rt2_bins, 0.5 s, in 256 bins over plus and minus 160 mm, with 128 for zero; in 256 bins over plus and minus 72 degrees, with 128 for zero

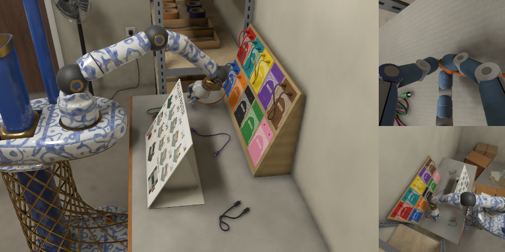R 522 284 39, -41 53 -75, 46 -59 -66, 10, tips 0 -14 146, 13 1 146, -7 10 149. Base. Camera 323 -1252 963, 10 81 -57, 99 -13 -1

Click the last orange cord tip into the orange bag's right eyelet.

0 127 128 112 128 129 128 255 128 128 128 128 128 128 129 129 128 128 128 128
